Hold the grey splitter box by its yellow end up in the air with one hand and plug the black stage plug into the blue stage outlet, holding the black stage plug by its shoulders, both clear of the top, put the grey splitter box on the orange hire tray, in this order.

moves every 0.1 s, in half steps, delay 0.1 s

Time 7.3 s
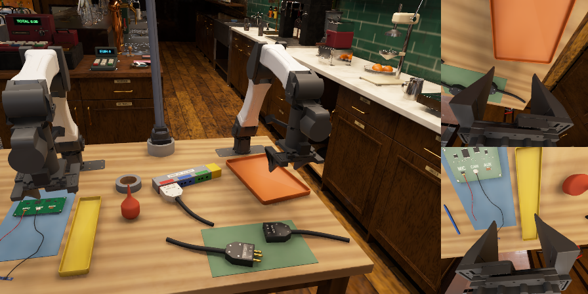C525 R408619414500600502596500528075 L549621456499600502596501528075

hold
R512500497499496498500 L494500505501494502500
R531502492496490495500 L484502512502486504500
R553504486489484492500 L470504521503476507500
R572506483487478486500 L462502527503468507500
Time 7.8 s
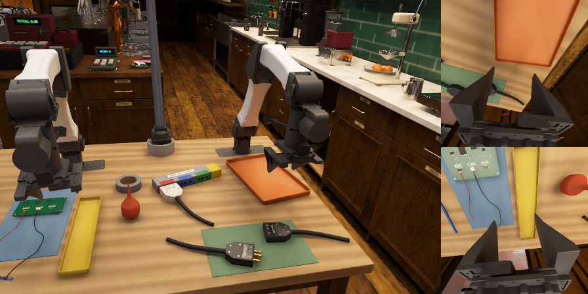C525 R411619414501600501595499531075 L548622457497600503594502533075

R584508482486474485500 L456498528504464509500
R589508482486472485500 L450498526502464510500
R591508481484472485500 L449500524502462510500
R591508481484472485500 L449500529504462509500
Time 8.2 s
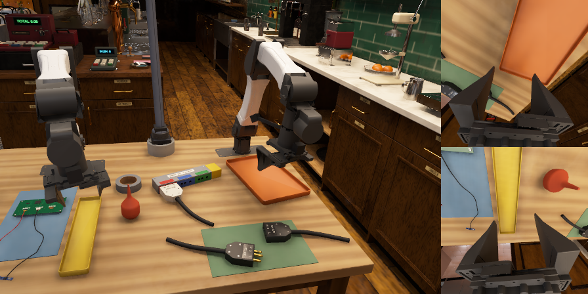C525 R429620410513599490587493549075 L538623463489599505581506558075

R589508482487472486500 L451502528504462509500
R593508482486472485500 L449504529502462510500
R594508484486472485500 L450504526502464510500
R592508485486472485500 L451502528502464510500
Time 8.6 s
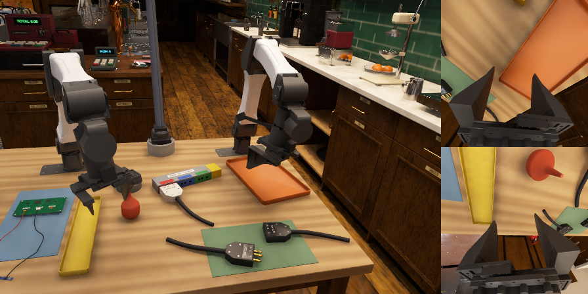C525 R446621408524596484576491564075 L529624469482598505563508577075

R593508482486472485500 L451502528505462511500
R593510482484472485500 L451502528505462511500
R593510482484472485500 L450504526505462511500
R592512485486472485500 L451504528502462510500
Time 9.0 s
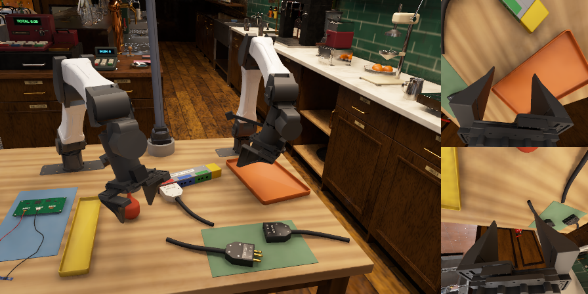C525 R461622405535592480565491576075 L521624473475597504544508590075

R592512485486472485500 L451506528502462510500
R591514486487472486500 L451506528502462510500
R591518486485472487500 L451508528505464511500
R591524486484472485500 L451512528505464511500
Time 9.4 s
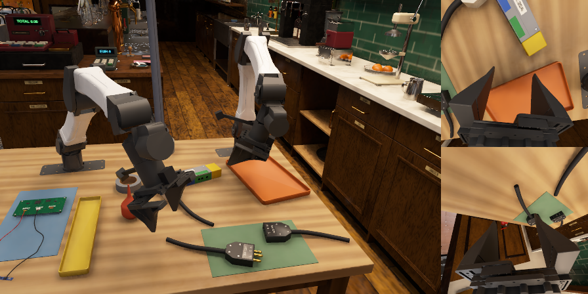C525 R477624402547586479550494586075 L512626479468595499519507598075

R593528487486472485500 L451514528505462511500
R592530485487472486500 L452516530505462511500
R592532485487472486500 L453514527505462511500
R593536487486472485500 L453516527505462511500
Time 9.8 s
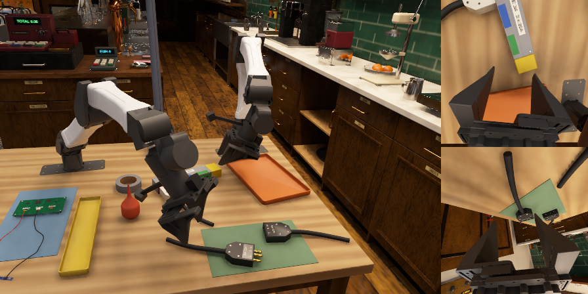C525 R494628398559578480534499594075 L503629484463593494493503600075

R578536492488476488500 L458514522502468510500
R555530498493482495500 L471512518502478508500
R532522502496488497500 L483506510
L492504506502496504500
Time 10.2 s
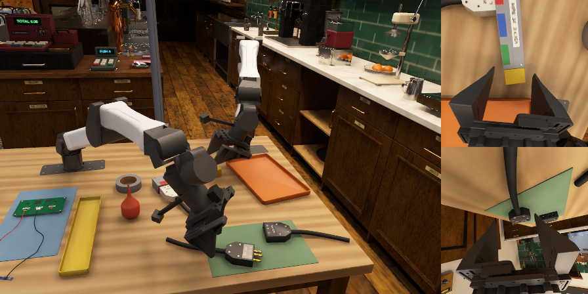C525 R508631396568571481521505598075 L497631488460591489474501596075

hold
hold
R510506502 L497506504500500500500
R519504498498498496500 L499530503502498499500
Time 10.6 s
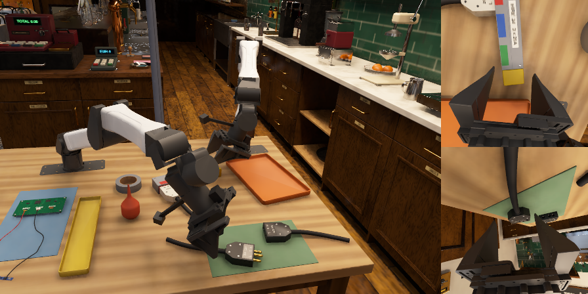C525 R507633397567572483520505598075 L496631488460591489473500596075

R526512499498500496500 L502554504503498496500
R530526503499500498500 L503568505
R532536507499500498500 L501564502501498497500
R530542508 L504544494500500496500
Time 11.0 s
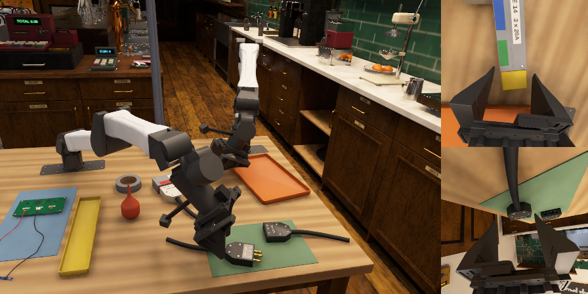C525 R513634396570569481520507598075 L496642488461591489472500596075

R530532503499500498500 L507522483
R522522500 L515510475503506492500
R509526505 L521504466504508489500
R504524505 L525502450502508486500
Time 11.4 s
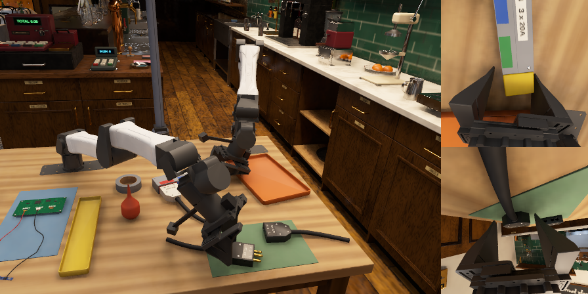C525 R517636395572566479520508598075 L498645486463593493475497597075

L526504434498506481481
R496536511505500506500 L525506428491504482500
L522508434
L514508456489500490500
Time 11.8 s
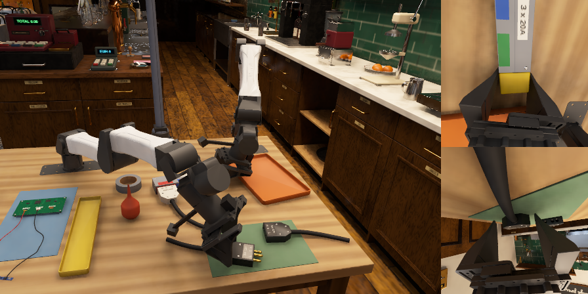C525 R518635395573565479520509598075 L501645480469595500480494598056

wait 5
R500500500500500500500 L500500500500500500500
hold
hold
hold
hold
R507500501499500498500 L497500495491488504500
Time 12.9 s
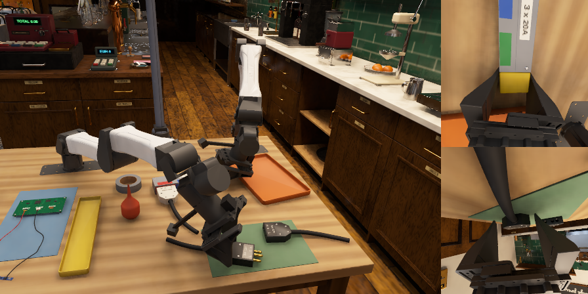C525 R517639396571568481520507598075 L500645480469595500481493598056

R512500503498500496500 L494498492485478510500
R513500500 L492498493485478510500
R510500502498500496500 L493496495490486507500
R508502503 L496498495
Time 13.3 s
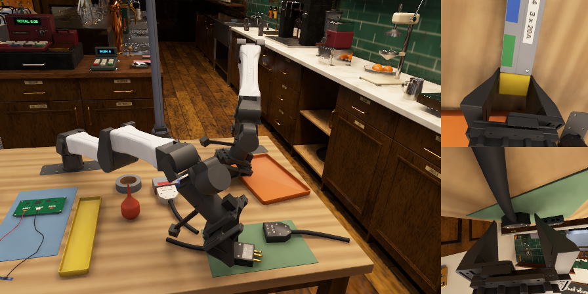C525 R518639396572567480520507598075 L499645479465593490470500595056

hold
L498500501498498501500
hold
hold
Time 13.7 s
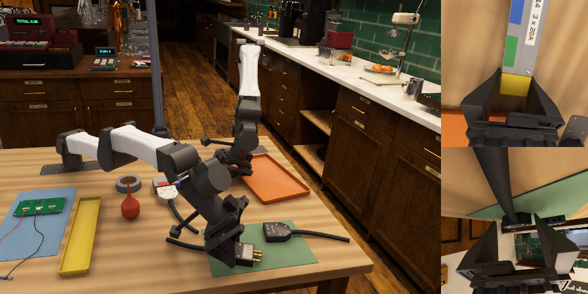C525 R518639395572566480520508598075 L499645479465593487468501595056

R503500507502500499460 L498498501498500501492
R503502507502500499460
R504500503500502500460
R503500501498502501490
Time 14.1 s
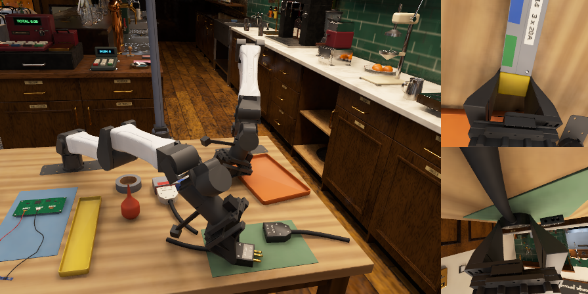C525 R519639396573566481520506598055 L499645479465593488468501595050

R502494499496502500490 L498494496498502501497
R505458497489498496490 L498474487495508498500
R508414498480496490500 L500448476492516493500
R506372504469494486500 L504426471493524486500
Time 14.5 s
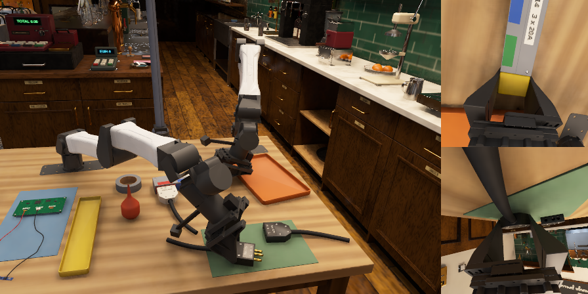C525 R518638397572567480519509598054 L500642478468594490471501596050

R502348510464494484500 L505416473495530480500
R503334516461492483500 L505418478495532480500
R504338522458492482500 L504424480495534480500
R499362531458490482500 L504432480494534483500
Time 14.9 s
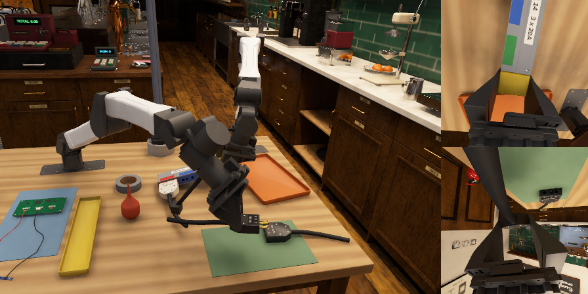C525 R516618401575560471515527595054 L504630476484599496489502599050

R491390537459490484500 L504436480493536486500
R484412545460490486500 L503440479492536488500
R482424551460490486500 L505444478491538486500
R480426552457490485500 L505446478491536486500
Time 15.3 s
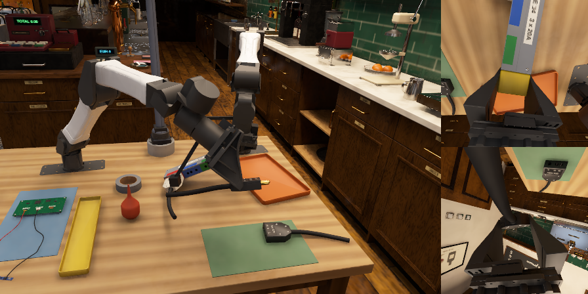C525 R512608410579550465510546588054 L507621474497600498513502599050

R481422549457492485500 L506446480491536486500
R479420550458492482500 L508446479489536485500
R479418550458490482500 L507446477486534485500
R478424552458490482500 L504446476482534484500
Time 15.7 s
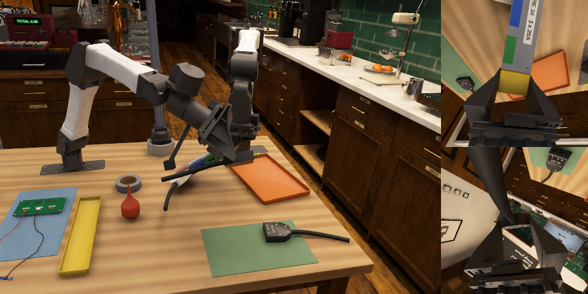C525 R508602419582541460507562578054 L510615472508600495532502595050

R478432552459492484500 L501446475479532484500
R478440552460492486500 L501446475476532487500
R476440551460492486500 L503438474474532488500
R477440553462492485500 L502426472471532490500
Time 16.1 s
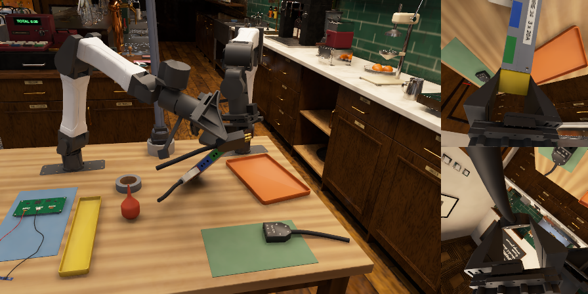C525 R502595430586526457505580560054 L512607468519597483554505584050

R478438551462492485500 L503414470467532491500
R483440548462492485500 L511406468465532492500
R487448546462492485500 L523402469466532490500
R495458540462492485500 L538402469467532487500
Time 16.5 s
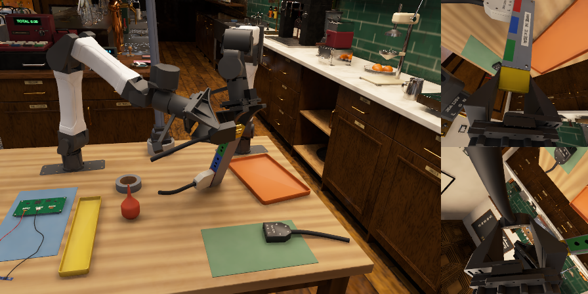C525 R499590439589516458505590544054 L515598465522592469570508571050

R499466536462492485500 L556400469468532484500
R507472530463492487500 L573394467469530482500
R513480527463492487500 L579390467468528480490
R517492527464492489500 L565404469468520484490
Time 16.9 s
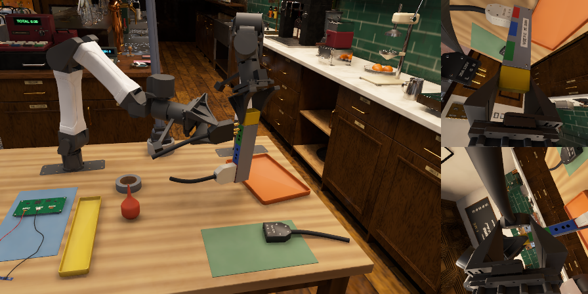C525 R500588445592500461508598520054 L528584461525586455586502551050

R514500529464492490500 L543426475472512489490
R509498524474494492500 L519446480476506496500
R505494515483496493500
R502486510 L499456480
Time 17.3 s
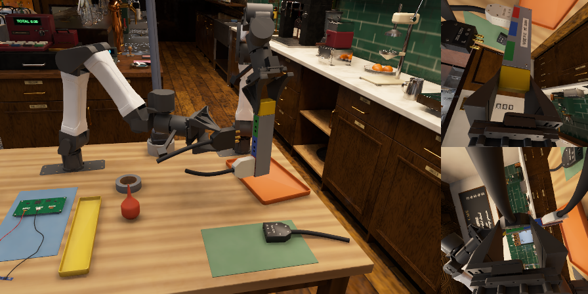C525 R503590449593493465509599504054 L534580460526583451589498545050

hold
R501480506494498492500
hold
hold
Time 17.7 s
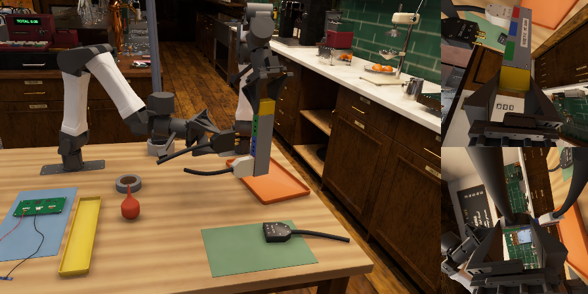C525 R503590449594493465509600503054 L534579460526583451589499545050

R501482506
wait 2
R510484506493500490500
R519490507490500489500
R525498510490500489500
R528496511490500487500
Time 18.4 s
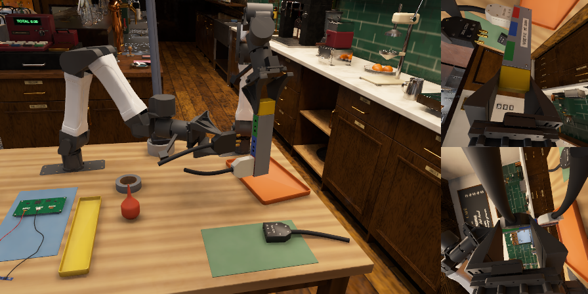C525 R504594450594492466509600501054 L534579460526583451589499545050

R531486514490500487500
R534478515
R528476513
R520478510496500491500
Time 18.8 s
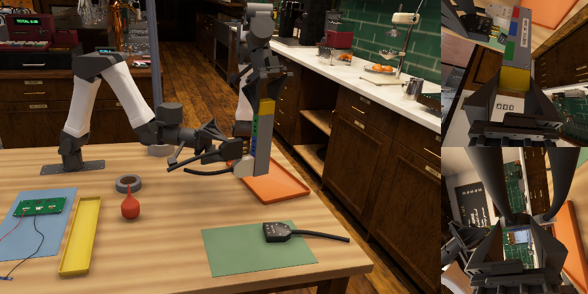C525 R509597452594491466509600499054 L534579460526583451589499545050

R512478506
hold
R505476502
hold
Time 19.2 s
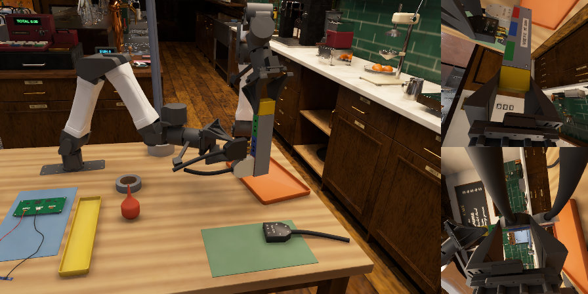C525 R511597453594490466510600499054 L534579460526583451589499545050

hold
R504468505495500489500
R507464505494500487500
R507470505495500489500
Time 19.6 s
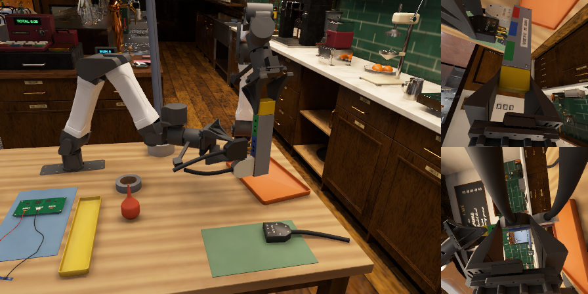C525 R512597453594490466510599498054 L534579460526583451589499545050

R509476505496500491500
R513476509497498493500 L495456476475500503500
R518474516497496493500 L486454471473502508500
R525476528495492494500 L472448460468504515500
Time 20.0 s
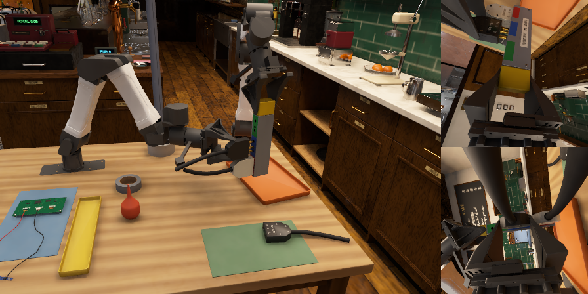C525 R513598454594490467510600498054 L533579460525583451590500544050

R531478541494486492500 L458442449462506523500
R529480542 L458442449462506523500
R526480541497484493500
L455444448
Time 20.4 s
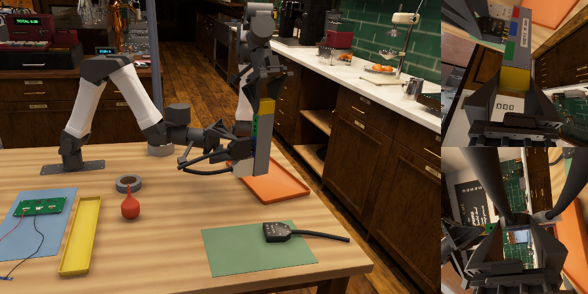C525 R515597455594489467510599498054 L533579460524583450590500544050

hold
R529482546496482495500 L447440445459510526500
R545486580496466495500 L404418424447518547500
R562492621495450498500 L355394401434530571500
R572508656492434506500 L320376387426540586500
R575516681490424511500 L291358378420548598500
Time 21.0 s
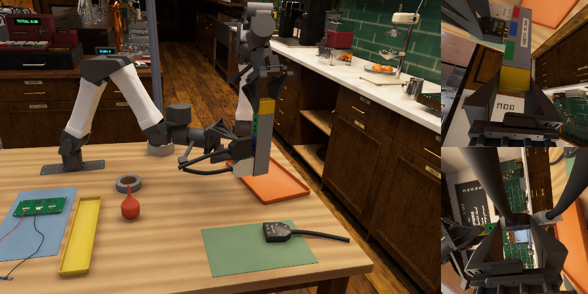C525 R516597456594489468511599497054 L532579459522583449590502543050

R573482685497420495500 L266332377412554613500
R568456685504420480500 L254314378408556624500
R569498686494420501500 L280338383415552605500
R570538688483420519500 L305364389424550587500
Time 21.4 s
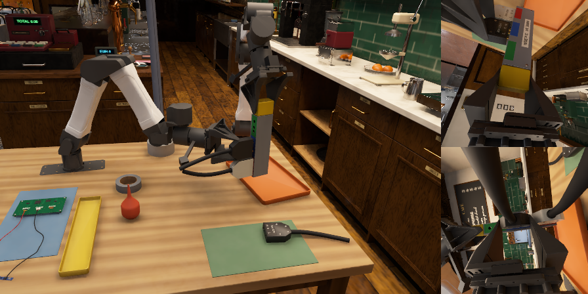C525 R516597456594489469511599499054 L530579458520583448590506544051

R569496686492420502500 L282342387416554602500
R567452683502422481500 L261316379408556619500
R569496682494422501500 L284340381415552605500
R573538685484420521500 L309366387424548587500
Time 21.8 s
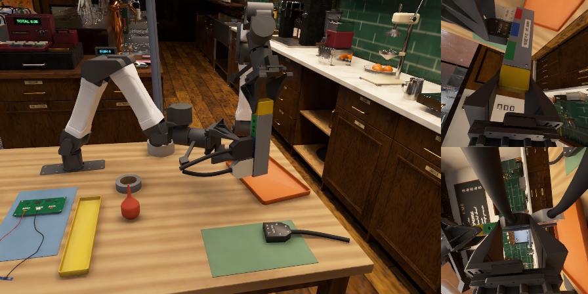C525 R516597456594489469511599499054 L530579458519583448590506543051

R571496686493420503500 L287342384416552602500
R567450683504422480500 L265316379407554620500
R572492683496422500500 L288340380414550603500
R575536686484420521500 L312366386423548585500
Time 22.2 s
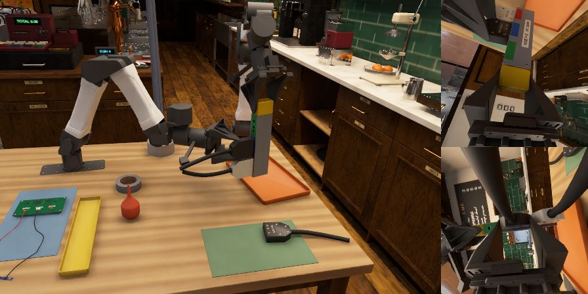C525 R516597456594489469511599499054 L530579458519583448590506543051

R574492684492420502500 L290340385417552600500
R568446680504422480500 L263310380407554620500
R570494684494422501500 L287338384414548603500
R573542689482420522500 L315366391425546584500
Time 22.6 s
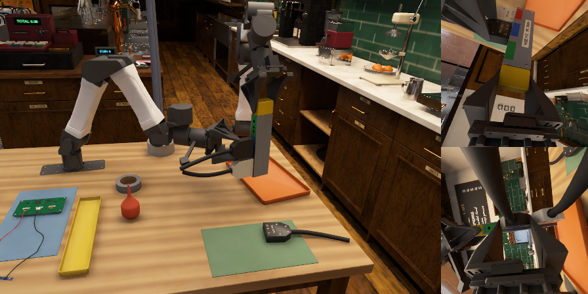C525 R517597456594489469512599499054 L530578458518583448590506542051

R571498690492420502500 L292340389418550601500
R565450686504420480500 L267314383407554620500
R567498687494422501500 L293342386414548603500
R572546692483420524500 L319372389424546583500
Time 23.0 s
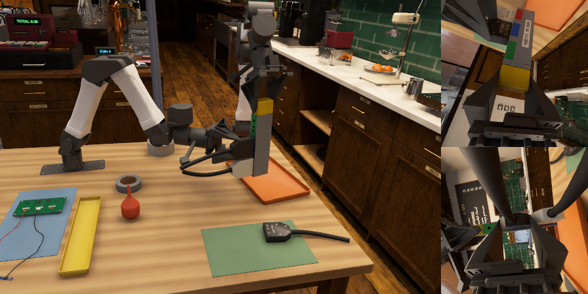C525 R517597457594489469512599499054 L530578458518584448590507542051

R570498688492420502500 L291344387417550600500
R565448684503422479500 L262314381407552620500
R571494686494422501500 L287342382414546603500
R579544688483420524500 L313372387424544583500
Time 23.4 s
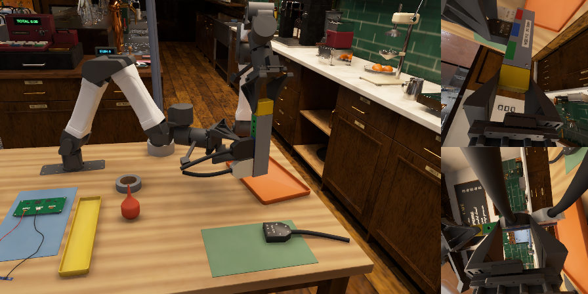C525 R517597457594489469511599499054 L530578458518584448591507542051

R575494686492420502500 L284342386417550600500
R569444682503422479500 L253312381407554622500
R569492682495422498500 L279340384417550604500
R571544686482420522500 L306372391425546584500
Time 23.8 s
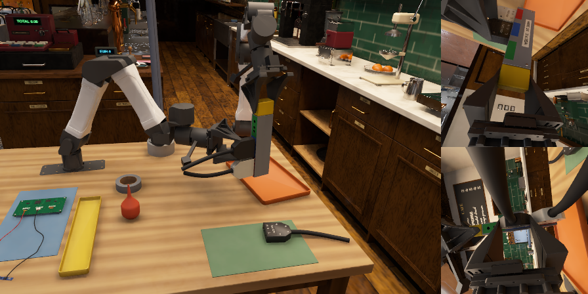C525 R518597457594490469511599499054 L530578458519583448590506542051

R568494685492420502500 L280346388418550601500
R565442682504420476500 L255314382408554624500
R568492685495420498500 L284344386415550605500
R573544687480420523500 L311376391425546584500
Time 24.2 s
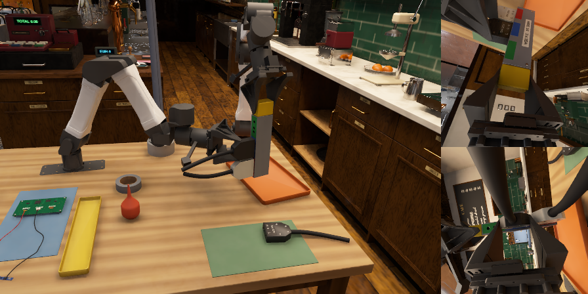C525 R518598457594489469511599499054 L530579458519583448590506542051

R570494684491422500500 L284344386417550604500
R566440681502422477500 L256310379406554624500
R570486684493422499500 L282338382415550605500
R571540681479424526500 L322378392429544578500
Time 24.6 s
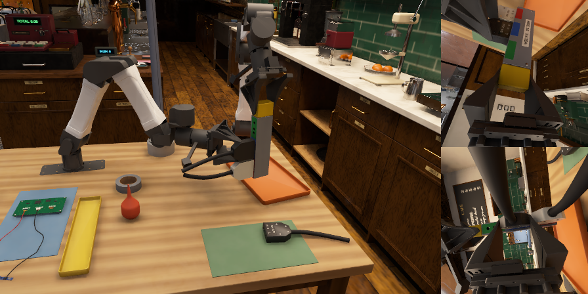C525 R518599457595490469510599500054 L530579458519583448590506543051

R562518648483438515500 L353392402433534565500
R550482609492456497500 L382402410439522558500
R534472570497472493500 L428422432451510537500
R517472532496490491500 L481444460466500512500
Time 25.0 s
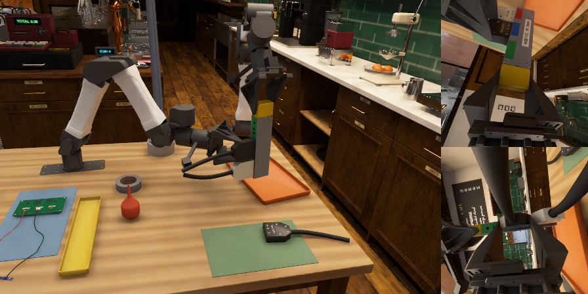C525 R518599456594490467509600498054 L531579459521584449591503542051

R498468492498506490500 L531460496483492488500
R484462461497518488500 L566466522494486469500
R494462474497510488500 L543462502485490483500
R508464498497500488500 L511456477474494497500
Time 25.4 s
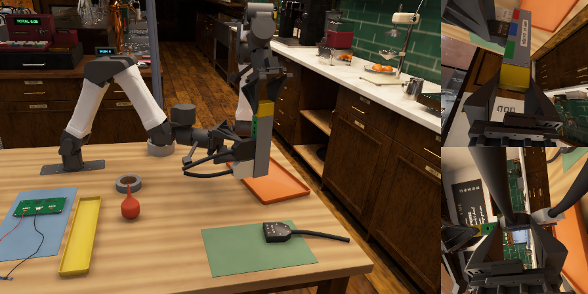C525 R517599456593491465508600498054 L534580461525585453590498544050

R508464503497498488500 L504456471473496499500
R506464499
L505456473472496498500
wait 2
R504484500499500494510 L505448469469496499500
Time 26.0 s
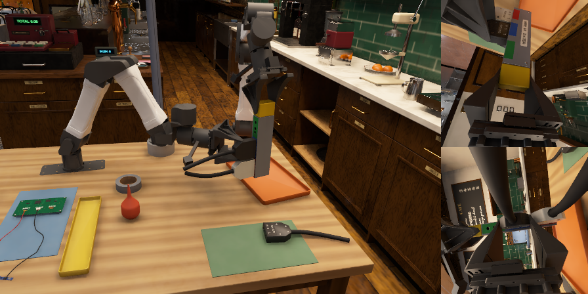C525 R518599457594491466508600497054 L534580461525584452590499544050

R502502499502500499504 L502442463465496501500
R481512502502500504500 L500442462463498502500
R457506512501500502517
R425500505
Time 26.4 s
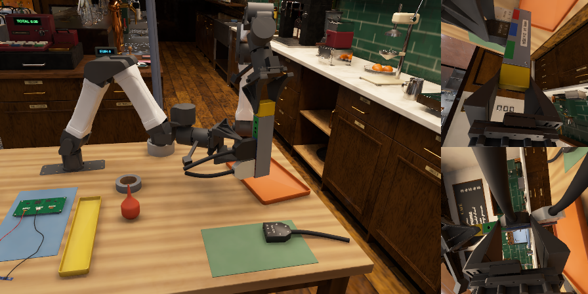C525 R515598458594489466511599498069 L533580461524584452590500544050

R406498498 L505442469
R402494489 L515448486468496498500
R400478477 L528458507471498499500
R404466470 L537470536475500499500
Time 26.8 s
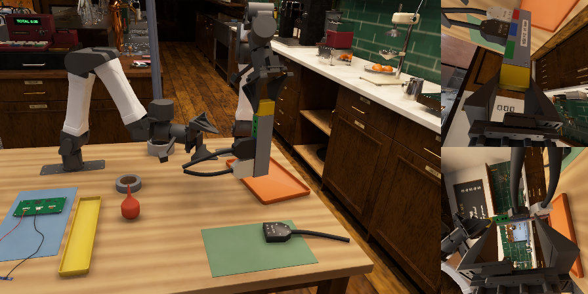C525 R499596456594492466508600498075 L534579463524584451590500544050

R407466473 L537478560478502500500
R426478480 L525484575480502501500
R449490487 L510490582483504501500
R472502493 L498496585486504502500
